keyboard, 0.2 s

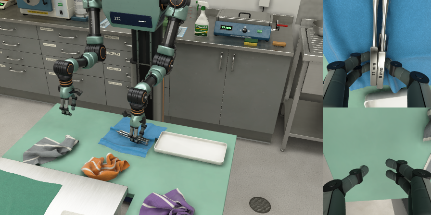R -445 951 1420, 0 100 -1, -31 -1 -95, 31, tips 0 -24 145, 12 24 147, -12 24 146. L -100 1014 1280, 0 100 0, 51 0 86, 20, tips 0 20 145, 12 -18 146, -12 -17 146. Base. Camera 1884, 1 55 84, 100 -1 0

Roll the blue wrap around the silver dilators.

L> r3 x15
